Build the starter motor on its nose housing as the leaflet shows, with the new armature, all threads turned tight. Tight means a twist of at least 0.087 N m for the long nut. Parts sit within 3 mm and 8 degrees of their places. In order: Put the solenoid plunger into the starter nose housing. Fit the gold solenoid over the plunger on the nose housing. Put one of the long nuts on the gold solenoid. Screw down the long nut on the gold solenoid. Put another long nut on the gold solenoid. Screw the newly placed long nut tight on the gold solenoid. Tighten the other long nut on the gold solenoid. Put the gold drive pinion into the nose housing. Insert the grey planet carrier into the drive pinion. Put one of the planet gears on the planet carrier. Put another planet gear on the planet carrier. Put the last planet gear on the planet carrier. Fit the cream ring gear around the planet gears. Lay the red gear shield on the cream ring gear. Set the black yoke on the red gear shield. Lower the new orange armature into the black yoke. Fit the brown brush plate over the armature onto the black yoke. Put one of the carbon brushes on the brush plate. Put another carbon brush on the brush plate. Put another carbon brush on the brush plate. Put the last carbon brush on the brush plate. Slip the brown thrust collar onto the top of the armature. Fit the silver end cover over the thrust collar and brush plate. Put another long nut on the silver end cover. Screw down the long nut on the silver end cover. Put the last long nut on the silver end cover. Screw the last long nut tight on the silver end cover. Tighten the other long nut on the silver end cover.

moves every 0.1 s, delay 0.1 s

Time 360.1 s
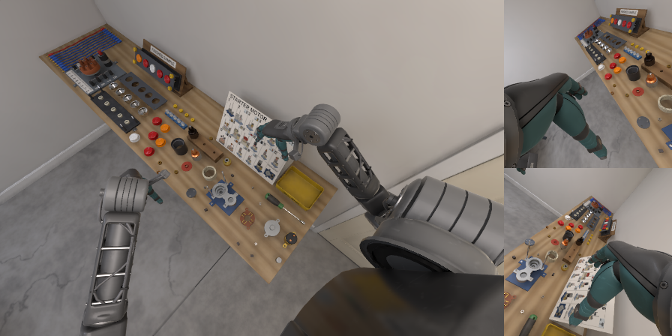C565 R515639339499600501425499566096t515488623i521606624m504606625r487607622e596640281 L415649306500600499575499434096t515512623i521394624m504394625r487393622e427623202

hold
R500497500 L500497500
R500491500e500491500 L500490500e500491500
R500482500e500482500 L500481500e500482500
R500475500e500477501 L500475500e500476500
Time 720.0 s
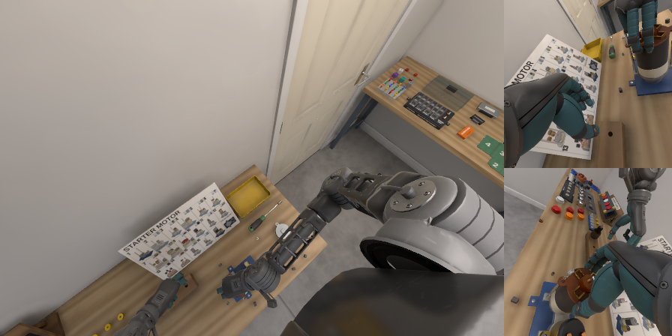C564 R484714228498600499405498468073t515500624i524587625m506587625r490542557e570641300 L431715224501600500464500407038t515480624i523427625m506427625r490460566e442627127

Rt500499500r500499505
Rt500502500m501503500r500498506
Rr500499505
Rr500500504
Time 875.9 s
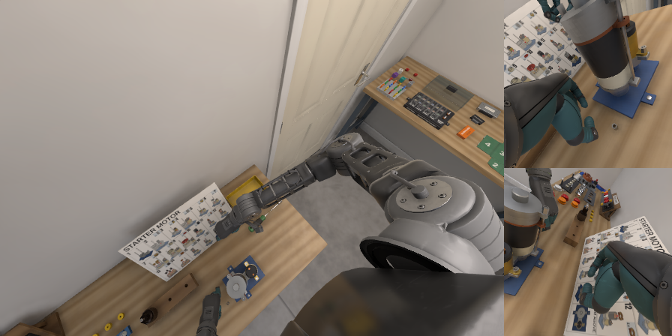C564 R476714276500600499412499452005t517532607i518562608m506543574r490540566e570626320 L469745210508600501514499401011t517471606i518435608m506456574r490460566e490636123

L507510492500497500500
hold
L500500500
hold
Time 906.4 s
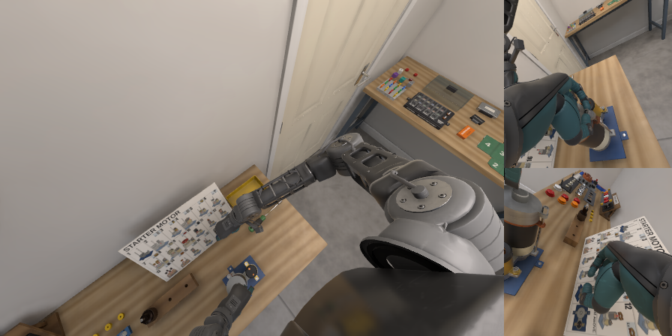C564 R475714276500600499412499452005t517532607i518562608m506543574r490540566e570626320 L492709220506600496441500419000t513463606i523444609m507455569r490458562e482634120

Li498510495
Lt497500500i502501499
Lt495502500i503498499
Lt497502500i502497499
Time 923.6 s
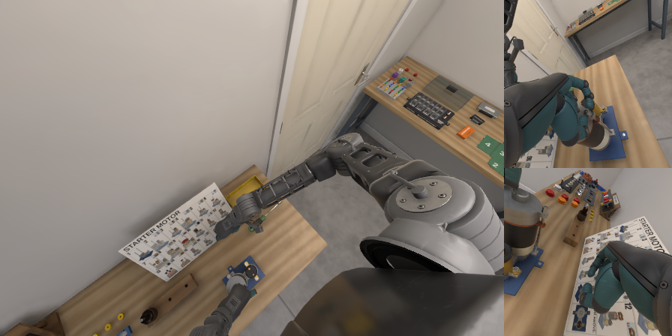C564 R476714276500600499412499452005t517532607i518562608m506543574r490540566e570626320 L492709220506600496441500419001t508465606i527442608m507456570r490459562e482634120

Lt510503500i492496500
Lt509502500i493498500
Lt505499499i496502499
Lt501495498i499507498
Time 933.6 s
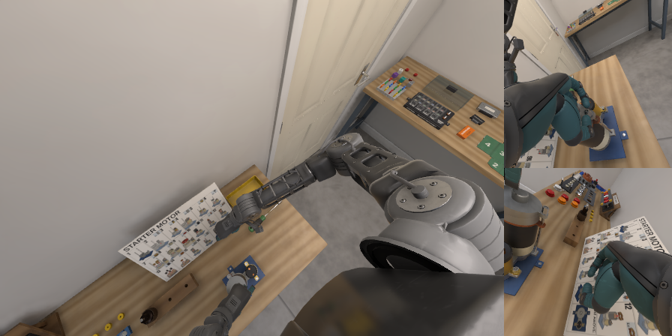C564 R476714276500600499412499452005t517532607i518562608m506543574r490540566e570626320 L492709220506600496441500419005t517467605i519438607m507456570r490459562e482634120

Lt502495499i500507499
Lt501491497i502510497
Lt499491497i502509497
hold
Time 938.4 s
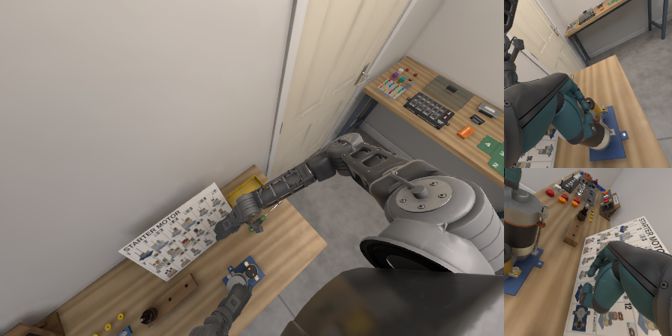C564 R476714276500600499412499452005t517532607i518562608m506543574r490540566e570626320 L492709220506600496441500419002t518467606i519442608m506457574r490460566e482634120

Lt501494497i501504497m501500497r500500497
Li501505497r500500497
Lt500495498i501506497m500500497r500500497
Lm500500497r500500497
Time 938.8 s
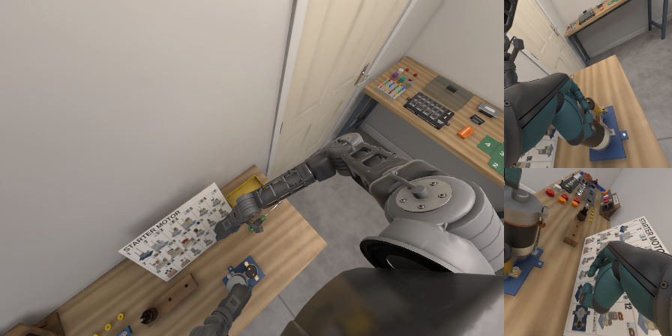C564 R476714276500600499412499452005t517532607i518562608m506543574r490540566e570626320 L492709220506600496441500419000t518465605i519443607m507457571r490460563e482634120

Lm500500497r500500497
Lm500500497r500500497
Lm500500497r500499497
hold
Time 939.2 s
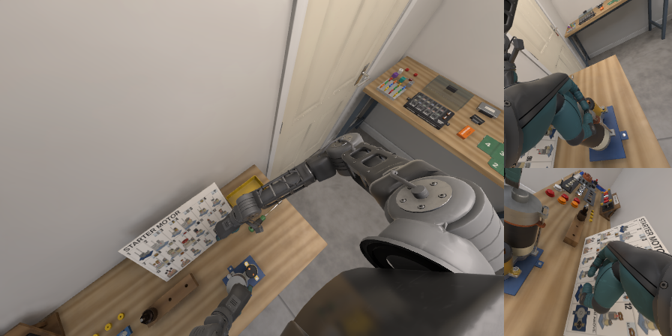C564 R476714276500600499412499452005t517532607i518562608m506543574r490540566e570626320 L492709220506600496441500419000t517465606i519443607m507457567r490459559e482634120

Lt501495498m500500497r500499498
hold
hold
Lm500499499r500499499
hold
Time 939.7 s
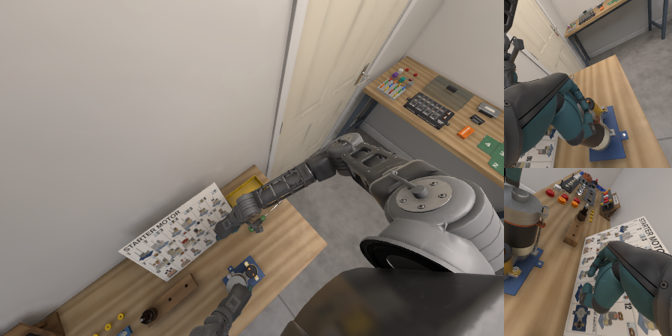C564 R476714276500600499412499452005t517532607i518562608m506543574r490540566e570626320 L492709220506600496441500419001t518465606i519443607m507456563r490457556e482634120

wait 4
Lt501496498i501503498m500500501r500500501
Lt500501500i500496500m500500502r500501502
Lt500503500i500495500m500500503
Lm500500503r500501502
Lt501501500i499498500r500500502
Lm500500502r500500502
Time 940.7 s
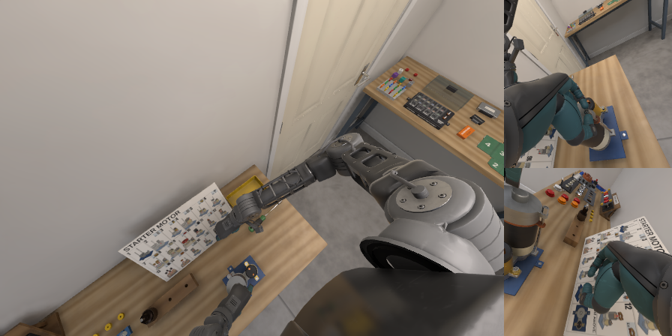C564 R476714276500600499412499452005t517532607i518562608m506543574r490540566e570626320 L492709220506600496441500419005t518468606i518438607m507456567r490458559e482634120

Li500501500r500500502
Lt501497499i501504499
Lt500494498i501508498m500500501
Lt500491497i501510497r500500501
Lt498492497i501508497m500500501
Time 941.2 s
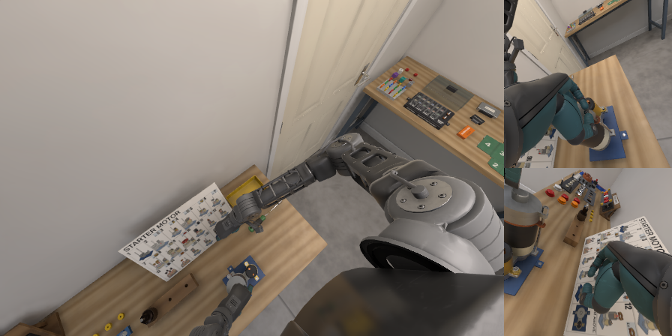C564 R476714276500600499412499452005t517532607i518562608m506543574r490540566e570626320 L492709220506600496441500419001t519465605i519442606m507456569r490458561e482634120

Li501508497m500500501
Li502508497
Lt499492497
hold
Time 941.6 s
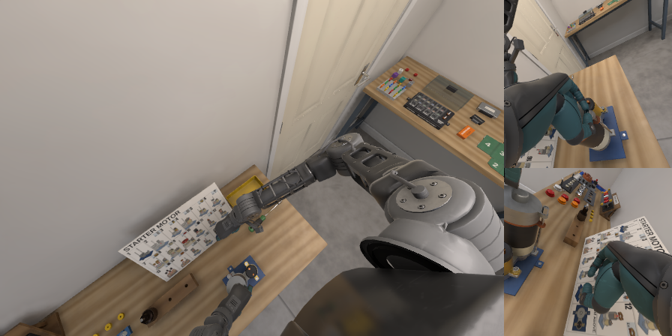C564 R476714276500600499412499452005t517532607i518562608m506543574r490540566e570626320 L492709220506600496441500419000t517464606i519444607m507456570r490458562e482634120

Lt498491496i502508496
Lm500500501
Lt499491496
Lt500490497i499508496r500500501
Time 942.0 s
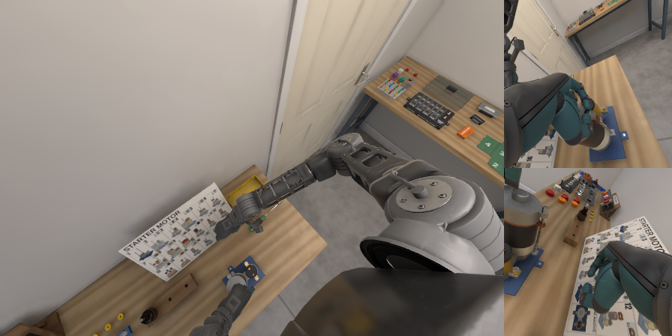C564 R476714276500600499412499452005t517532607i518562608m506543574r490540566e570626320 L492709220506600496441500419000t514463606i523444608m507456570r490458562e482634120

Lt496499500i502501500
Lt495502500i504499500
Li504497500
Lt500503500i501496500
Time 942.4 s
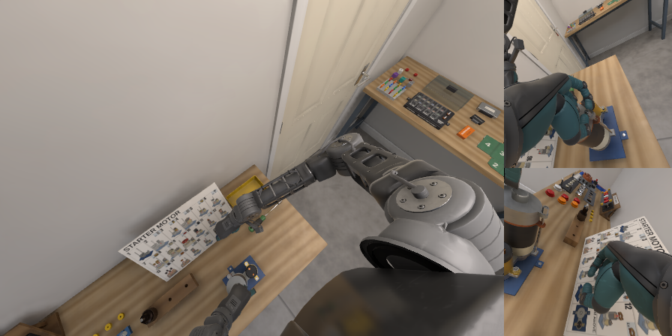C564 R476714276500600499412499452005t517532607i518562608m506543574r490540566e570626320 L492709220506600496441500419000t509463606i527444608m507456571r490458562e482634120

Lt505503500i496496500
Lt509503500i492496500
Lt509502500i492498500
Lt505499499i495501499
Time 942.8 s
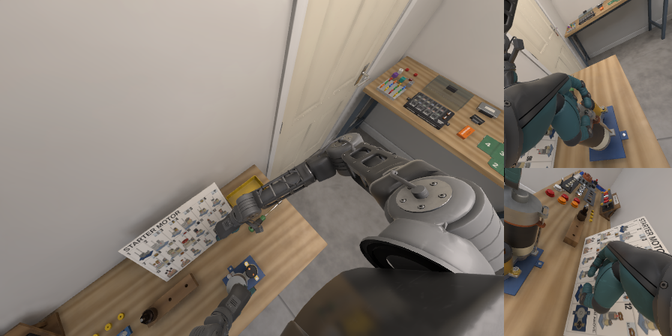C564 R476714276500600499412499452005t517532607i518562608m506543574r490540566e570626320 L492709220506600496441500419005t515467606i522439608m507456571r490458562e482634120

Lt502496498i499506498
Lt501492497i501510497
Lt499491497i501510497
hold
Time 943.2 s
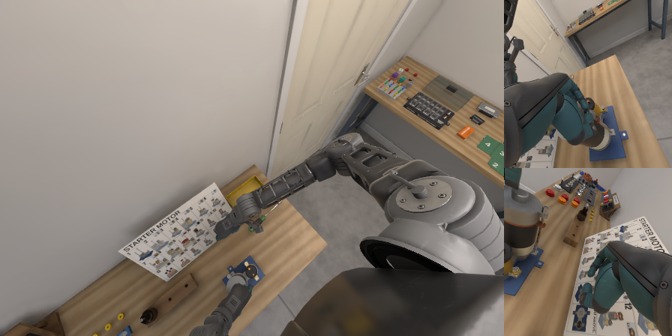C564 R476714276500600499412499452005t517532607i518562608m506543574r490540566e570626320 L492709220506600496441500419001t518465605i519443607m507456571r490458562e482634120

hold
Lt498492497i502508496
hold
Lt498491496i503508496
Lt499491496
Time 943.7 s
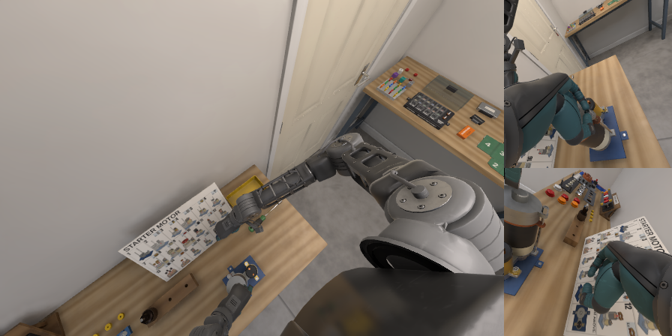C564 R476714276500600499412499452005t517532607i518562608m506543574r490540566e570626320 L492709220506600496441500419000t515464606i520443608m507456571r490458562e482634120

Lt499490496i501509496
Li500509496
Lt497498500i502503499
Lt497501500i504500499
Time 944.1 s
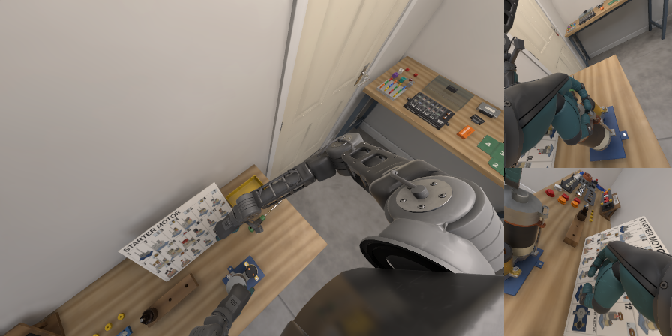C564 R476714276500600499412499452005t517532607i518562608m506543574r490540566e570626320 L492709220506600496441500419000t511463606i524444608m507456571r490458562e482634120

Lt496502500i504498499
Lt499503500i502497500
Lt503503500i498496500
Lt508503500i493496500
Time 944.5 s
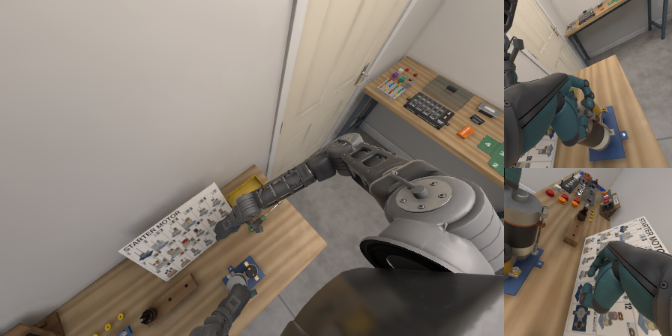C564 R476714276500600499412499452005t517532607i518562608m506543574r490540566e570626320 L492709220506600495441500419001t508465606i528442607m507456571r490458562e482634120

Lt509502500i491497500
Lt507501500i493499500
Lt503497499i497504499
Lt501493498i500508498
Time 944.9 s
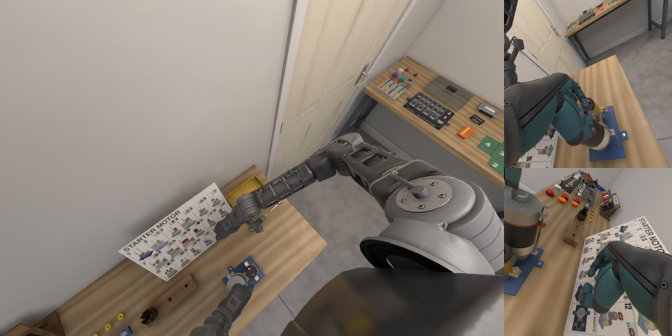C564 R476714276500600499412499452005t517532607i518562608m506543574r490540566e570626320 L492709220506600496441500419004t518467606i518439607m507456571r490458562e482634120

Lt501491497i502510497
Lt499493497
Li501508497
Lt498493497
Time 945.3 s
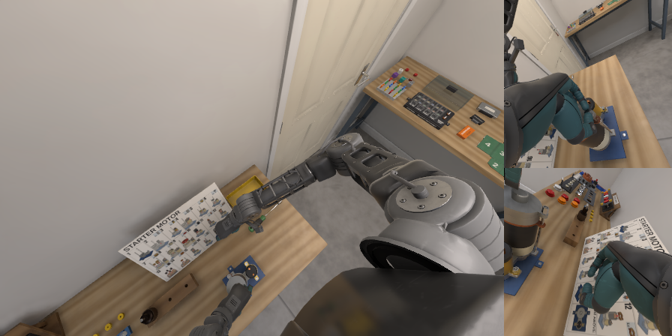C564 R476714276500600499412499452005t517532607i518562608m506543574r490540566e570626320 L492709220506600496441500419000t518464606i519443607m507456571r490458562e482634120

Lt498492497i502508496
Li503508496
Lt498491496
Lt498491496
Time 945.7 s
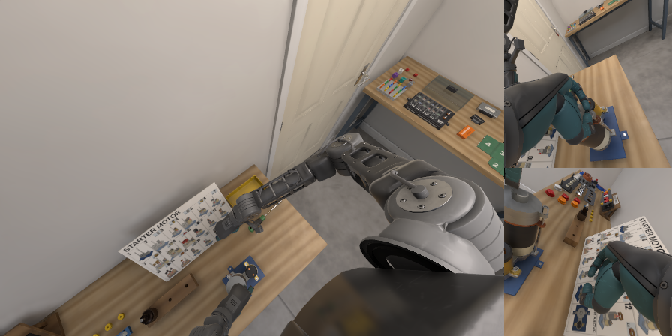C564 R476714276500600499412499452005t517532607i518562608m506543574r490540566e570626320 L492709220506600496441500419000t516463606i522444608m507456571r490458562e482634120

Li500509496
Lt499491497
Lt495499500i502501500
Lt494502499i503497499
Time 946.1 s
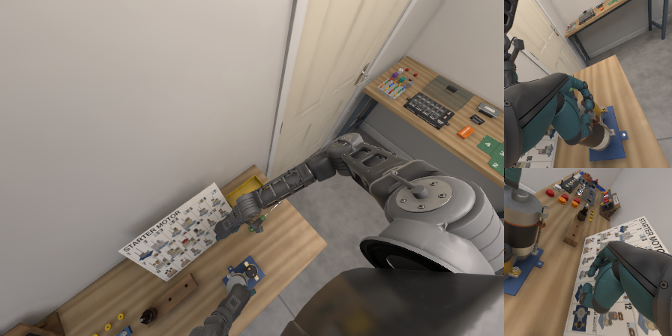C564 R476714276500600499412499452005t517532607i518562608m506543574r490540566e570626320 L492709220506600496441500419000t512463606i526446608m507456571r490458562e482634120

hold
Lt501503500i500496500
Lt506503500i495496500
Lt509503500i491496500
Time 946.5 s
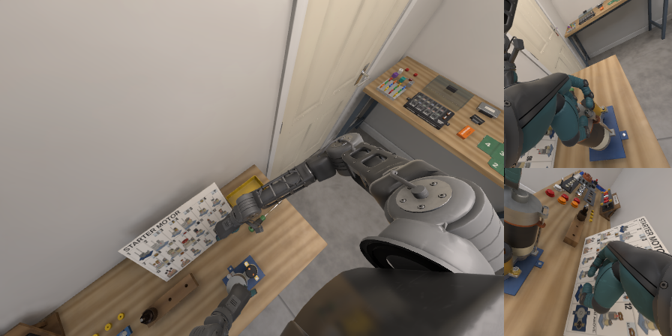C564 R476714276500600499412499452005t517532607i518562608m506543574r490540566e570626320 L492709220506600496441500419002t511466606i526440607m507456571r490458562e482634120

Lt508502500i492498500
Lt505499500i496502500
Lt502495499i500507499
Lt501491497i502510497
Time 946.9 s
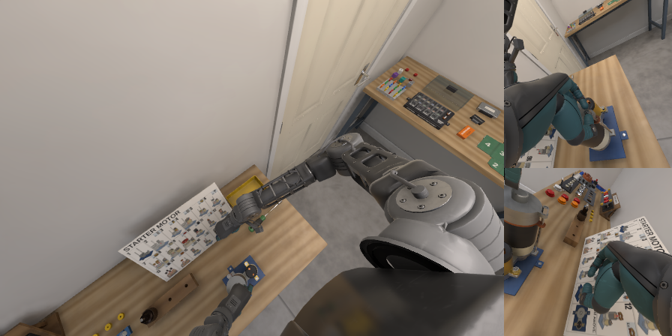C564 R476714276500600499412499452005t517532607i518562608m506543574r490540566e570626320 L492709220506600496441500419002t519466605i519441607m507456571r490458562e482634120

Lt499492497i502509496
hold
Lt498492497
hold
Lt498492497i501508496
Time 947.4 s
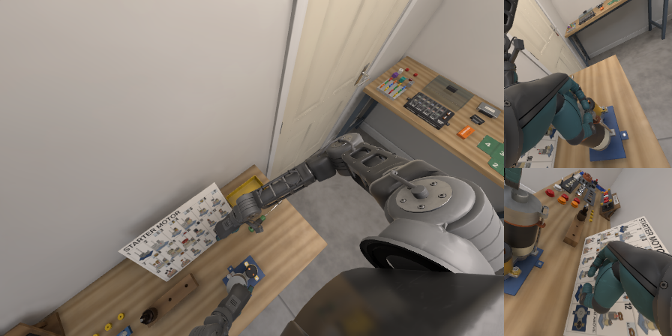C564 R475714276500600499412499452005t517532607i518562608m506543574r490540566e570626320 L492709220506600496441500419000t517464606i520443607m507456571r490458562e482634120

Lt498491496i501509496
Li501509496
Lt499491496i501509496
hold
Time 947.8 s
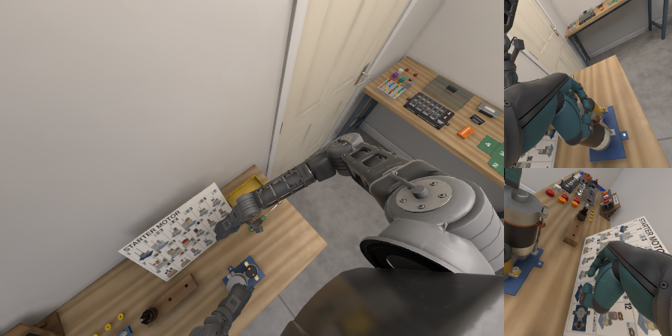C564 R476714276500600499412499452005t517532607i518562608m506543574r490540566e570626320 L492709220506600496441500419000t514464606i523444608m507456571r490458562e482634120

Lt497498500i502502500
Lt495501500i503499500
Lt495502500i503497500
Lt498502499i501496499
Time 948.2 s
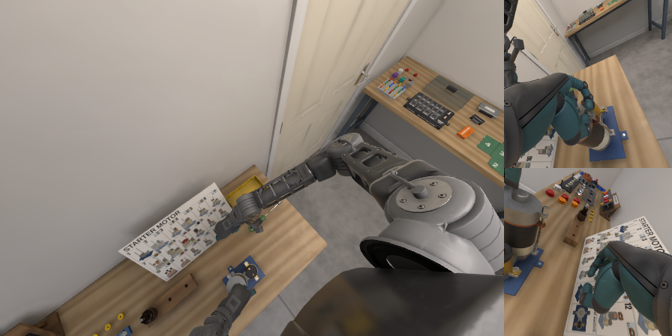C564 R476714276500600499412499452005t517532607i518562608m506543574r490540566e570626320 L492709220506600496441500419000t509463606i527444608m507456571r490458562e482634120

Lt504503499i497495499
Lt509503500i493496500
Lt510502500i492497500
Lt506500500i494500500
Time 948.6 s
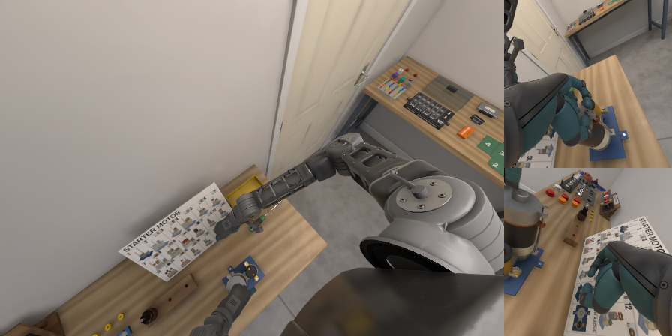C564 R476714276500600499412499452005t517532607i518562608m506543574r490540566e570626320 L492709220506600496441500419004t515467605i522439607m507456571r490458562e482634120

Lt503497499i498505499
Lt501493498i501509498
Lt500491497i501510497
Lt498492498i501508497
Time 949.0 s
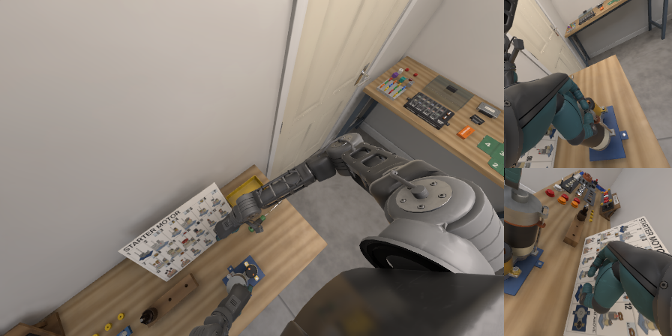C564 R476714276500600499412499452005t517532607i518562608m506543574r490540566e570626320 L492709220506600496441500419001t519465605i519443607m507456571r490458562e482634120

hold
Li502508496
Lt499492496
Lt498491496i502508496
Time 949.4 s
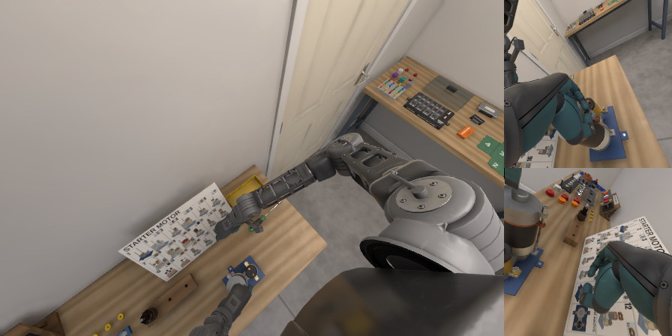C564 R475714276500600499412499452005t517532607i518562608m506543574r490540566e570626320 L492709220506600496441500419000t517464606i519443608m507456571r490458562e482634120

Li502509496
Li502509496
Lt499491496
hold
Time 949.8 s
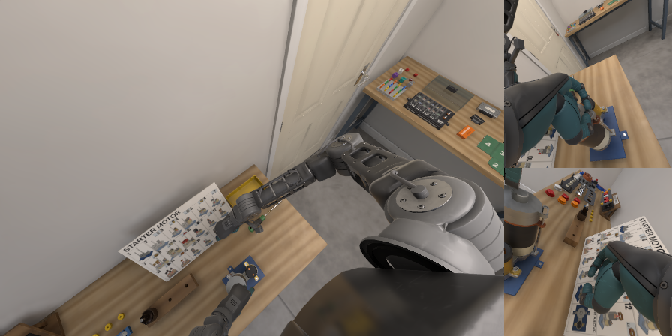C564 R476714276500600499412499452005t517532607i518562608m506543574r490540566e570626320 L492709220506600496441500419000t514463606i524444608m507456571r490458562e482634120

Lt496500499i503500499
Lt494502500i504498500
Lt496502500i503497500
Lt501503500i499496500
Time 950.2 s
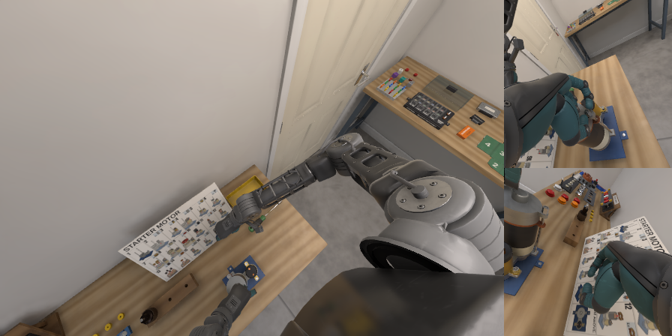C564 R476714276500600499412499452005t517532607i518562608m506543574r490540566e570626320 L492709220506600496441500419000t508464606i528443608m507456571r490458562e482634120

Lt507503500i494496500
Lt510503500i492496500
Lt508501500i493499500
Lt504498499i497503499
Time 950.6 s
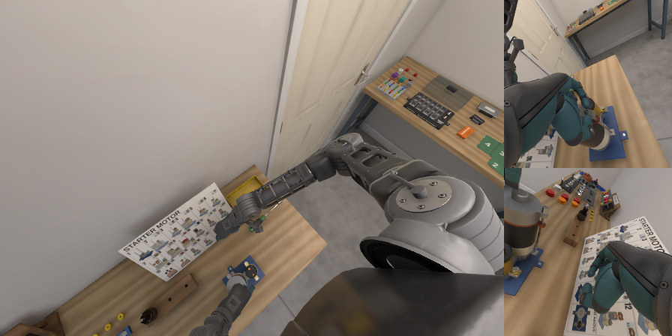C564 R476714276500600499412499452005t517532607i518562608m506543574r490540566e570626320 L492709220506600496441500419005t518467606i519438608m507456571r490458562e482634120

Lt501494498i500508498
Lt500491497i501510497
Lt499492497i501508497
hold
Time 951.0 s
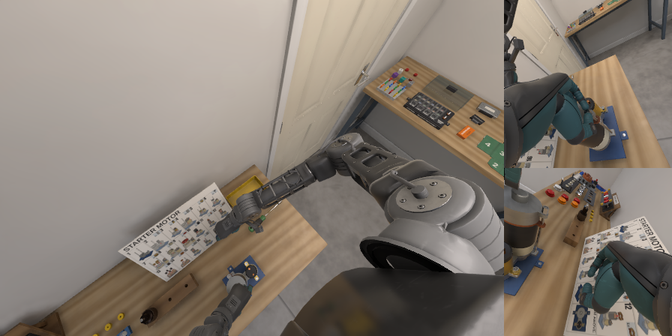C564 R476714276500600499412499452005t517532607i518562608m506543574r490540566e570626320 L492709220506600496441500419000t517464606i518443607m507456571r490458562e482634120

Lt499492497i502508496
hold
Lt498492496i502508496
Lt498491496i502509496
Li502509496
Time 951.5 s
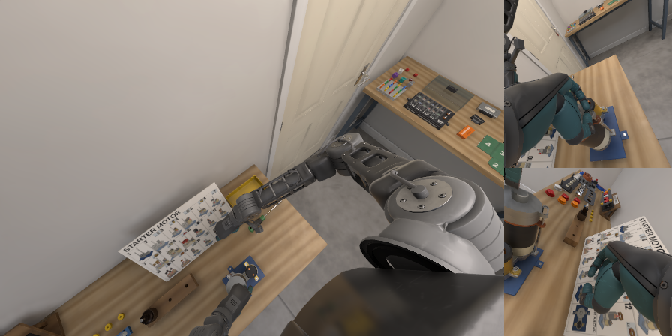C564 R475714276500600499412499452005t517532607i518562608m506543574r490540566e570626320 L492709220506600496441500419000t515464606i521443608m507456571r490458562e482634120

Lt499490497
Li499509496
Lt496499500i502501500
Lt495502499i504499499
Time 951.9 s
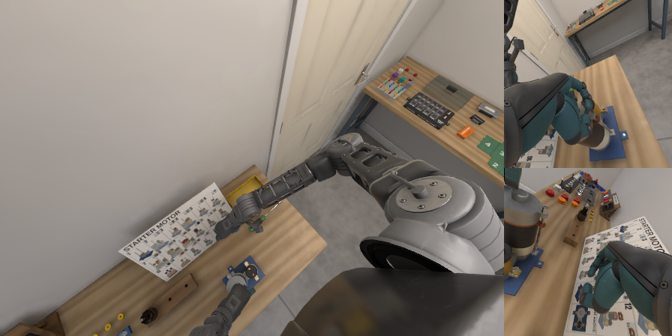C564 R476714276500600499412499452005t517532607i518562608m506543574r490540566e570626320 L492709220506600496441500419000t512462607i525445608m507456571r490458562e482634120

Li503497499
Lt500503499i501496499
Lt505503500i496495500
Lt509503500i492496500
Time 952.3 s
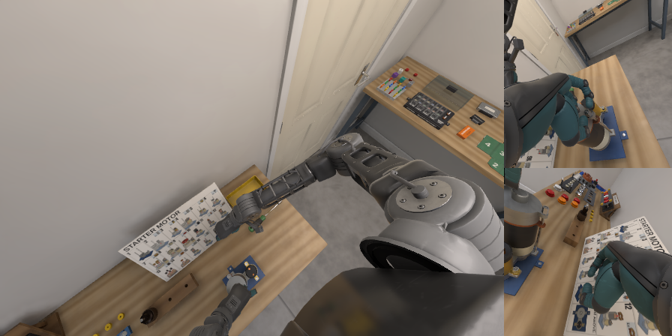C564 R476714276500600499412499452005t517532607i518562608m506543574r490540566e570626320 L492709220506600496441500419002t510466605i526440607m507456571r490458562e482634120

Lt509502500i492498500
Lt505499500i495501500
Lt502496499i499506499
Lt501492498i501510498
